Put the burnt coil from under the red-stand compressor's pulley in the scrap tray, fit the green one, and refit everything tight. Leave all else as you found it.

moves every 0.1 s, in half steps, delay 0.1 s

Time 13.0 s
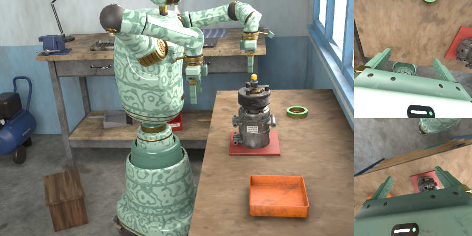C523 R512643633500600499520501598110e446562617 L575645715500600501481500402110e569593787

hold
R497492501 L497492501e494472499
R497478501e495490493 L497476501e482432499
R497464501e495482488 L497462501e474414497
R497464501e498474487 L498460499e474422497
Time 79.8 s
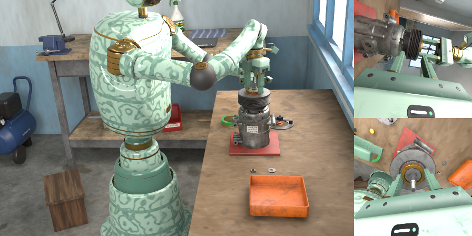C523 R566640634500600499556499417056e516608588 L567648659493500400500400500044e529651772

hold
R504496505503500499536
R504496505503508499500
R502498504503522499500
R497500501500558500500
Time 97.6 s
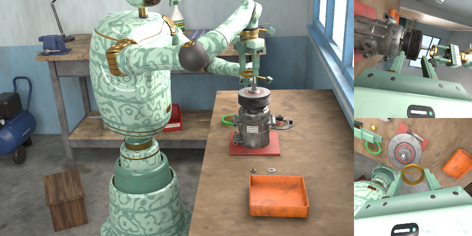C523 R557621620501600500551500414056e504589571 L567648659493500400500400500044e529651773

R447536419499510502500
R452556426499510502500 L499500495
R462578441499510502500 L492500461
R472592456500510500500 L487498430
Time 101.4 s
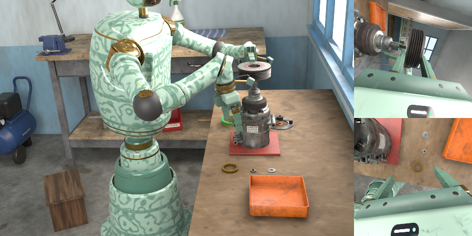C523 R543649595520598504525499403105e475613553 L565618648493499400500400501039e544633769

R518392529506496485500 L509466556494492499500
R522398538504496486500 L514484584493492500500
R531408550504498486500 L518496601493492500500
R540422567505498484500 L520502606494490499500
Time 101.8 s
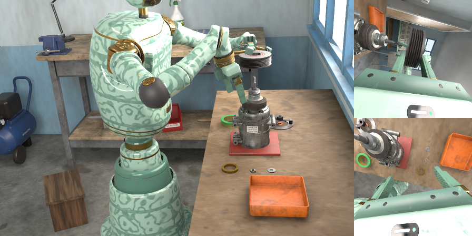C523 R548627603530595508527500404105e482604555 L569615664498498400500400502039e538632782

R548442581505498484500 L521502604496488500500
R554462591505498484500 L521500604496488500500
R555476596505498484500 L521498604494490499500e435516548
R554484598506498482500 L519500603494490499500e434528534
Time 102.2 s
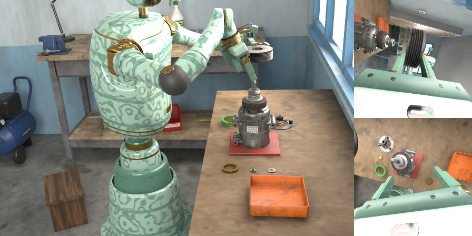C523 R560618623541591512529500404105e498600565 L574616687506498400500400502039e525633796

R545512581506498485500 L521502604496488500500e435534525
R529558554504498489500 L521502604496488500500e441538514
R515586527 L520500602494490499500e447542504
R504592509 L520500602494490499500e455544495
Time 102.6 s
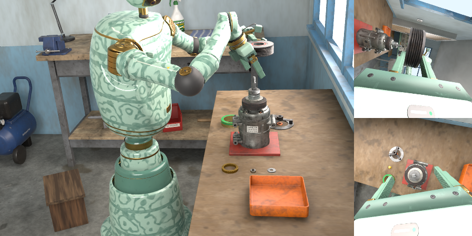C523 R568628635547587514530500405105e505610573 L579618710513499401500400501039e512638801

R497570501501500498500 L521500604494488499500e461546487
R496532500 L520500606494488499500e471546479
R496506500 L519500596492490498500e480534482
L516500581492492498500e487520490
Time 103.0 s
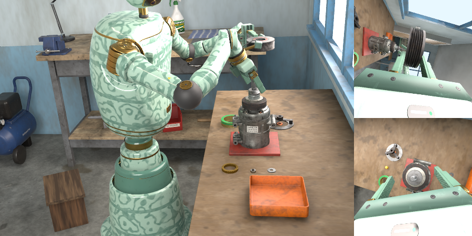C523 R568637636548587515530500405105e503617573 L583619733520499402500400501039e506645800

L511500553494494499500e494516490
L503496523e496514491
L498494503494498499500
hold
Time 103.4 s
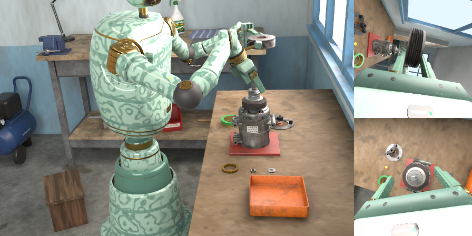C523 R568637636548587515530500405105e503617573 L585620740523499403500400501039e505646799

L498494499492500498500
hold
hold
hold
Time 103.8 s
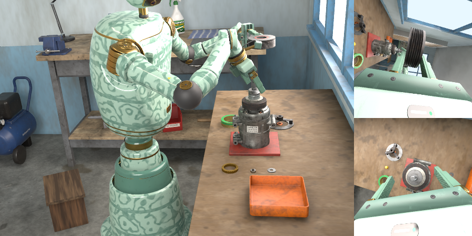C523 R568637636548587515530500405105e503617573 L585620740523498403500400502039e505646799

L496492500493500496500
L494490499
L494490499494500499500
hold
L498492499
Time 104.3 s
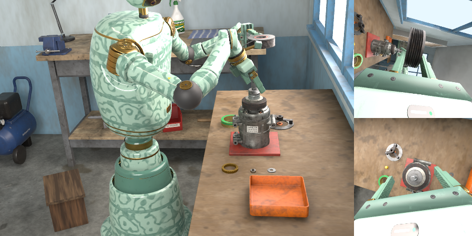C523 R568637636548587515530500405105e503617573 L585619740523497403500400503039e505647799

hold
hold
hold
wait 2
R495522497500502500500
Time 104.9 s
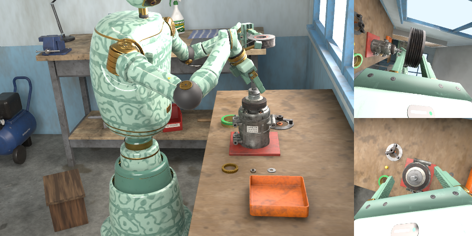C523 R568637636548587515530500405105e503617573 L585619740523497403500400503039e505646799

R494548494
R496556495
R497554498
R497538501
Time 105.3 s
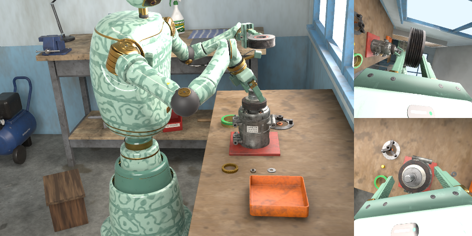C523 R568649635548587514529500404105e500625572 L585619740523497403500400503039e505646799

R497522501
hold
R498500499
R498498499
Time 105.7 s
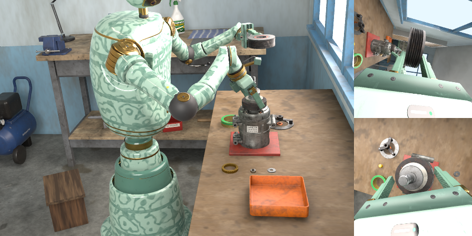C523 R568652635548587514529500404105e499627573 L585619740523497403500400503039e505646799

R498498499502502501473
hold
R498498499501500498500
hold
hold
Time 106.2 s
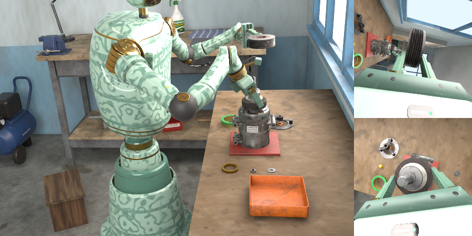C523 R568652635548587515529500404091e499627573 L585619740523497403500400503039e505646799

hold
R498458499
R498416499
R497394501
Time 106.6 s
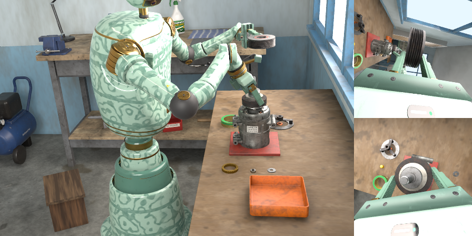C523 R568644635548587515529501404091e501621572 L585619740523498403500400502039e505647799

R497396501498500499500e524434502
R497394498e520434505
R498396496e516432505
R498416483501502498500e503444495
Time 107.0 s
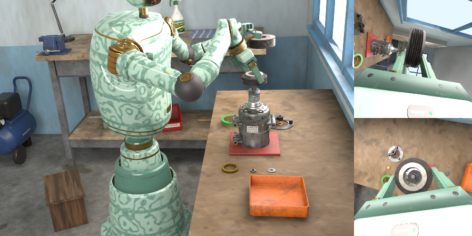C523 R568622634547587514529500404091e506607573 L585619740523497403500400503039e505646799

R499444462501504498500e488466484
R501474429501512498500e469490466
R502494400498518499500
R502504388498520499500
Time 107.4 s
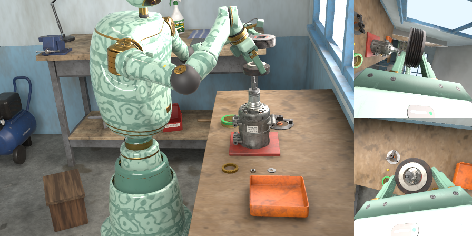C523 R568616620549587510521500402091e500603566 L585619740523497403500400503039e505647799

R502508388500520500500
R500514392500522500500
R501524394500522500500
R502534397499520497500
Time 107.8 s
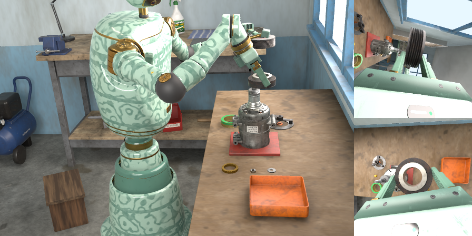C523 R569621596549587503505500400091e489607559 L585619740523497403500400503039e505646799

R501544402499520497500
R500554408500522500500
R499564414500522500500
R499566417500520500500
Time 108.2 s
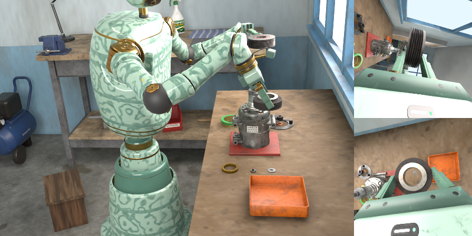C523 R570634575549587495489500401091e479614555 L585619740523497403500400503039e505646799

R499568417500520500500
R499568417498522499500
R499568417498522499500
R498566418501520498500
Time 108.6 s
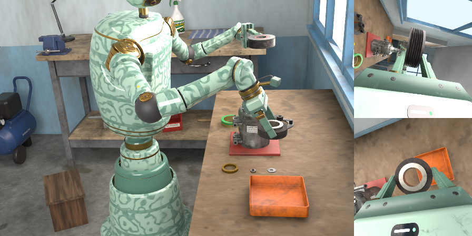C523 R570650556548587487473500404091e474619554 L585619740523497403500400503039e505646799

R497568420501520498500
R498574427498522499500
R499580442498520499500
R498574467498514499500
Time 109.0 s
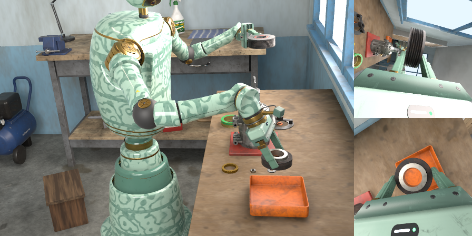C523 R570667539545587480459500409091e473625555 L585619740523497403500400502039e505646799

R497562489501508498500
R497534501501504498500
hold
hold
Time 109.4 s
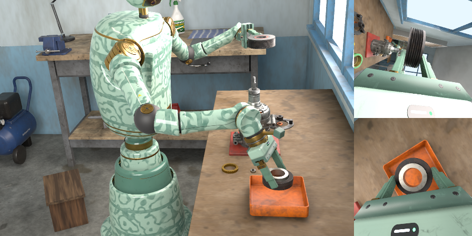C523 R570676537545587478455500411091e473628557 L585619740523498403500400502039e505646799

hold
hold
hold
R498494503
hold
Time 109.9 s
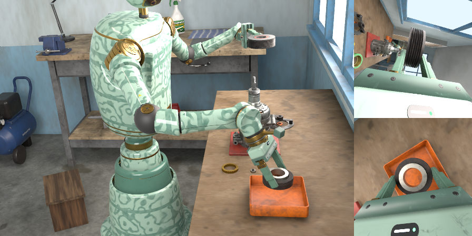C523 R570676538545587478456500410091e473628557 L585619740523498403500400502039e505646799

R499494502
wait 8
R496494500
hold
hold
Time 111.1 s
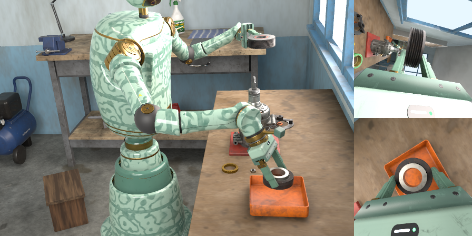C523 R570676538545587478456500410091e473628557 L585619740523497403500400502039e505646799

hold
R497522494
R495550488
R494562490
R495556497
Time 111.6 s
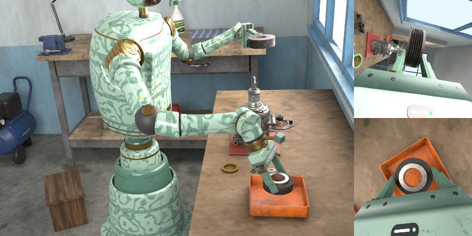C523 R570684536545587478456500410091e474631558 L585619740523497403500400502039e505646799

R496540502498502499500
R495524501
R497508501
hold
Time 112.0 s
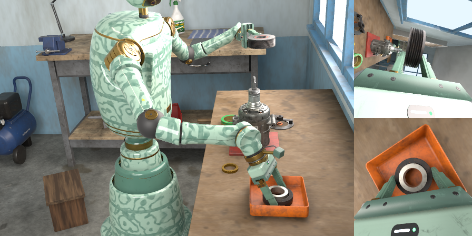C523 R570692536545586477455500411091e474634560 L585619740523497403500400503039e505646799

hold
R497500501
R497500501499498502510
hold
hold
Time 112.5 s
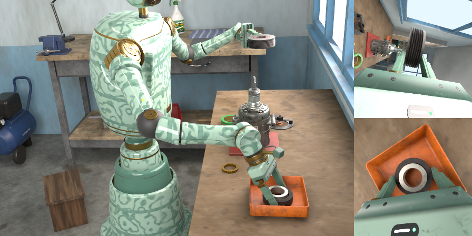C523 R570692536545586477455500411091e474634560 L585619740523497403500400503039e505646799

hold
hold
hold
R497498501500500500500
R498496499
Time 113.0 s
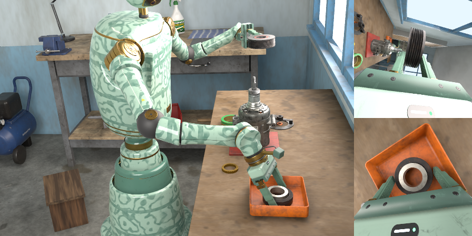C523 R570692536545586477455500411101e474634560 L585619740523497403500400503039e505646799

R498492499
R498470499
R498452499500500500475
R498464499
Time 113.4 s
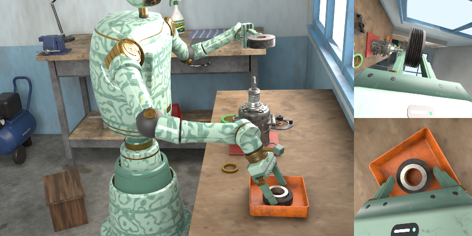C523 R570687536545586477455500411101e473632559 L585619740523497403500400503039e505646799

hold
R498506499
R498512499
hold
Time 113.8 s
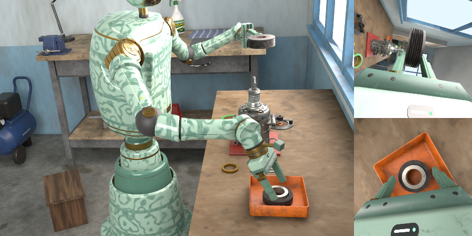C523 R570687536545587478455500411076e474632559 L585619740523497403500400503039e505646799

hold
R497500501
R497500501500500500476
hold
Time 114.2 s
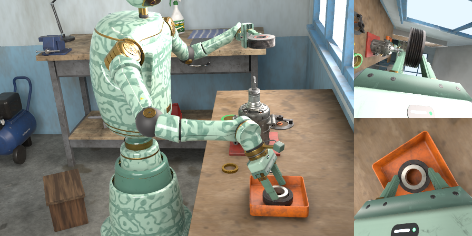C523 R570687536545587478455500411064e474632559 L585619740523497403500400503039e505646799

hold
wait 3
R498474499
R498448499
R497428501500498500500
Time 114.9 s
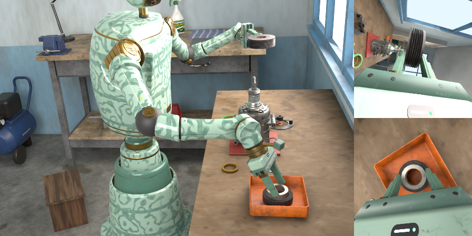C523 R570682536545587477455500411064e473630558 L585619740523497403500400503039e505646799

R499420506500494500500
R495412525500490500500
R492406546500486500500
R486410564500482500500
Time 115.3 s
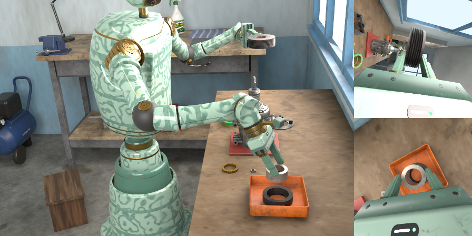C523 R569664542546586480462500408064e471624554 L585619740523498403500400502039e505646799

R483418578500482500500
R482424584500482500500
R483424582500482500500
R484424583502482501500
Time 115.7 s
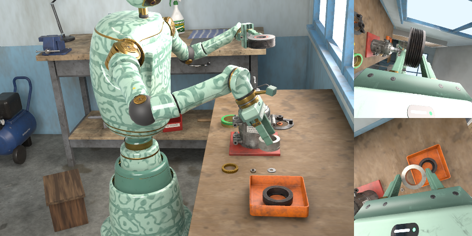C523 R566647559549586486474499403064e471618552 L585619740523497403500400503039e505646799

R483424585502482501500
R483424585500482500500
R483424585500482500500
R482428587503482499500
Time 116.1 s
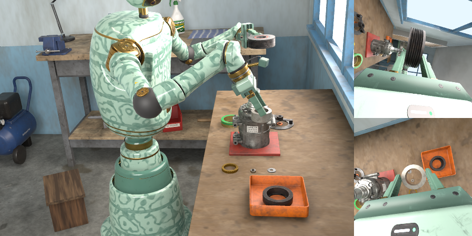C523 R563630578550586493487499401064e476612553 L585619740523497403500400503039e505646799

R481434593503482499500
R480446599500482500500
R479458605500482500500
R477474609502482501500
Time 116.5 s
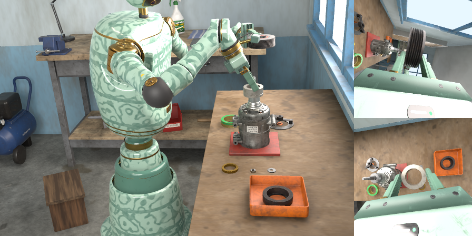C523 R559619599550586500501499400064e484605556 L585619740523497403500400503039e505646799

R476486611502482501500
R475492612500482500500
R476496611500482500500
R475498612502482501500
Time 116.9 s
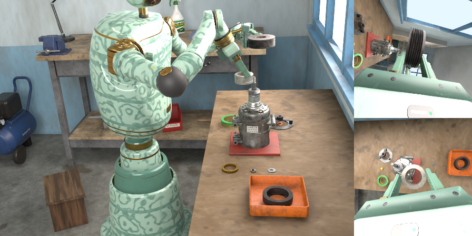C523 R555617623550587506514499401064e496600563 L585619740523497403500400503039e505646799

R475498612503482499500
R476496611501482498500
R476496611501482498500e559488566
R476500611500482500500
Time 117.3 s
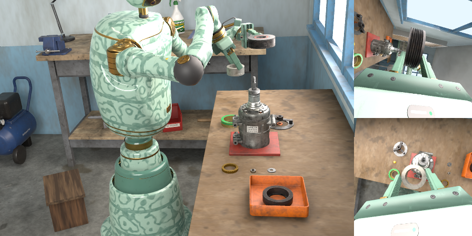C523 R551617648549586513527499404064e509596576 L585619740523497403500400503039e505647799

R475506608500482500500
R476522602503482499500
R478546591503482499500
R482574571502482501500e523574552
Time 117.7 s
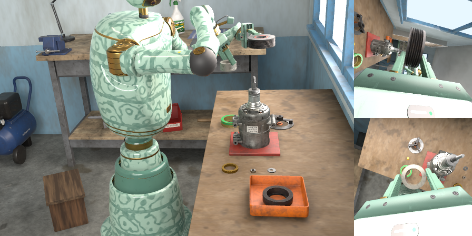C523 R546623671546587519540499408064e519598591 L585619740523497403500400503039e505647799

R488592549502482501500
R489602531503482499500
R491606520501482498500
R491608516501482498500
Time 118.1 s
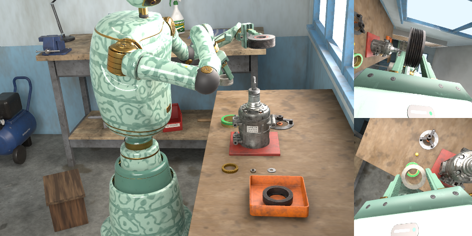C523 R545645679543587526552500414064e518620597 L585619740523497403500400503039e505646799

R491610516500482500500e457608503
R492610514500482500500
R494608510500484500500
R495598504501488498500
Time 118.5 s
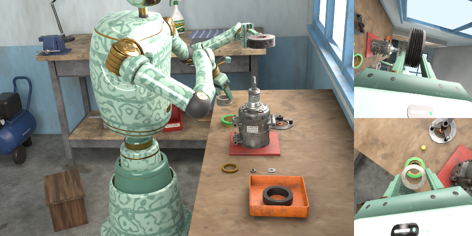C523 R544669683539587531563500422064e509640598 L585619740523497403500400503039e505646799

R496582500501492498500
R497548498500496500500
R498514496500498500500
hold
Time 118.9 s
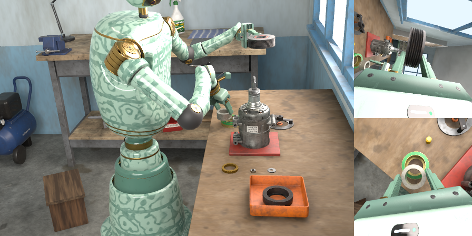C523 R544680683538586533566500425064e504646597 L585619740523497403500400503039e505646799

hold
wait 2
R498500499
R499500497
hold
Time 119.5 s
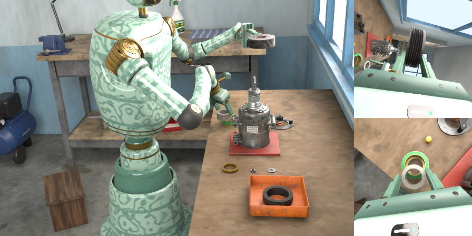C523 R544680683538587533566500425064e503646596 L585619740523497403500400503039e505646799

hold
hold
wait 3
R527500520
R554504538502500501500e522500545
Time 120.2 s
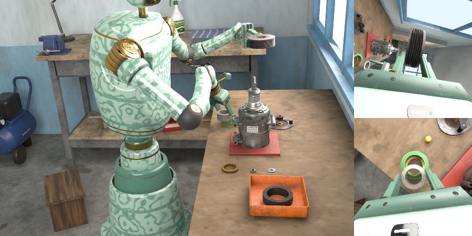C523 R546681684538586533566500425064e505646598 L585619740523497403500400502039e505646799

R541506528
R511508509
R497512498
R497520498
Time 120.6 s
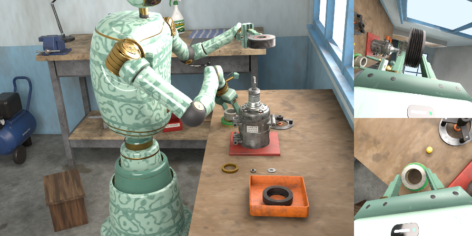C523 R552683688537586533566501425064e506647603 L585619740523497403500400503039e505646799

R500526500
R498528499
R496516500
hold
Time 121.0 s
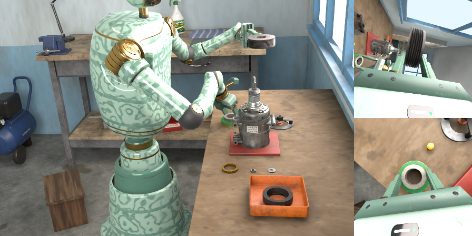C523 R552689688537586533566500425064e504649603 L585619740523497403500400503039e505647799

R498498499
hold
R498498499
R498500499
R497502501
hold
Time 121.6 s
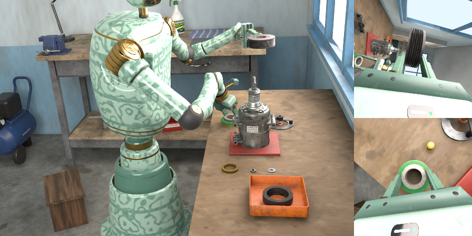C523 R552689688538586533566500425064e504649603 L585619740523497403500400503039e505646799

hold
R498502499499500502540
R498502499499500502540
R497500501502500501530
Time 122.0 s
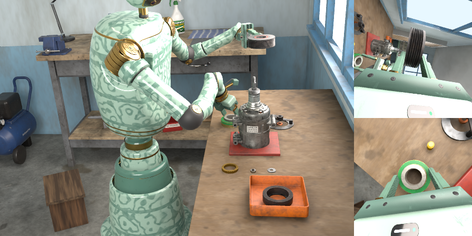C523 R552690688537587533566500425104e504649603 L585619740523497403500400503039e505647799

R497498501
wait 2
R498500499
R498516499
R498530499
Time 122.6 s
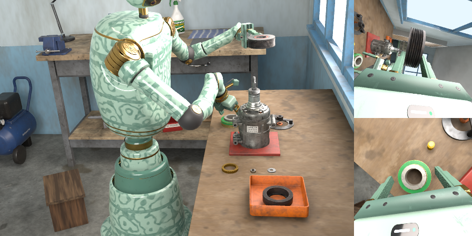C523 R552690688537587533566501425108e504650603 L585619740523497403500400503039e505646799

R498522499
hold
hold
R497498501500500500470
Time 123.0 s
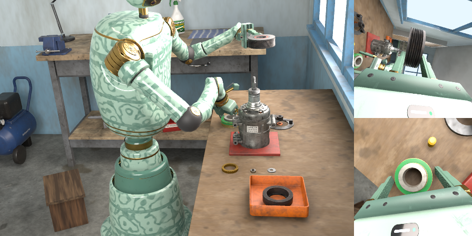C523 R552694688537587533566501425108e503651603 L585619740523497403500400503039e505647799

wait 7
R497496501
hold
hold
R498464499
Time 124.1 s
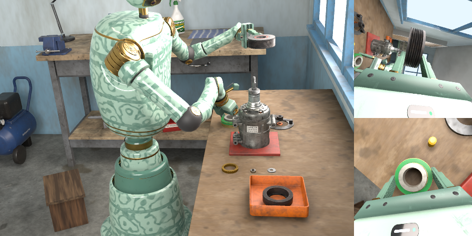C523 R552694688537587533566501425089e503651603 L585619740523497403500400503039e505647799

R498428499501504498500
R501402494499508497500e528466500
R501386491498510499500e534458501
R504380486500512500500e539444500
